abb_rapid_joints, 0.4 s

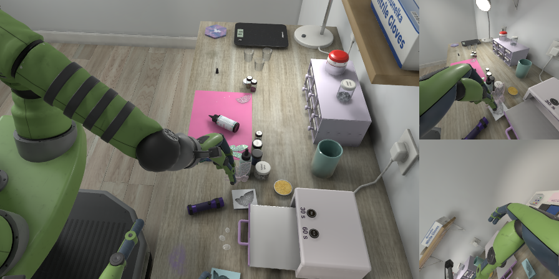R joints 22 -5 -1 146 129 52 -82, 529 -260 291, 58 82 -7, 82 -58 0, 118, tips 15 -28 141, 23 110 144, 6 110 144. L joints 105 -54 128 100 150 -50 -36, 621 -3 139, 48 -6 -88, -14 -99 0, 0, tips 16 -31 146, 15 -49 144, 7 -35 73. Torso joints 305. Camera 610 -459 790, -6 65 -76, 100 8 0
T_ROB_R: MoveAbsJ [22.0,-5.3,-0.5,145.5,129.2,52.1,-81.7], vmax, fine, tool0;
T_ROB_R: g_MoveTo 118.1;
T_ROB_R: Set_thumb [15.1,-27.7,140.8];
T_ROB_R: Set_index [23.2,110.2,143.8];
T_ROB_R: Set_middle [6.2,110.4,143.8];
T_ROB_L: MoveAbsJ [104.6,-53.7,128.4,100.5,150.0,-50.0,-36.1], vmax, fine, tool0;
T_ROB_L: g_MoveTo 0.0;
T_ROB_L: Set_thumb [16.4,-30.9,146.3];
T_ROB_L: Set_index [14.8,-49.0,144.0];
T_ROB_L: Set_middle [6.6,-35.3,73.0];
Set_torso [304.9];

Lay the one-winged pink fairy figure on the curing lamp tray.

T_ROB_R: MoveAbsJ [22.0,-5.4,-0.5,145.5,129.1,52.1,-81.7], vmax, fine, tool0;
T_ROB_L: MoveAbsJ [111.5,-65.0,135.5,81.1,153.9,-55.7,-38.2], vmax, fine, tool0;
T_ROB_L: g_MoveTo 0.3;
T_ROB_L: Set_thumb [14.4,-36.9,145.3];
T_ROB_L: Set_index [15.4,-43.9,142.0];
T_ROB_L: Set_middle [7.2,-35.5,69.4];
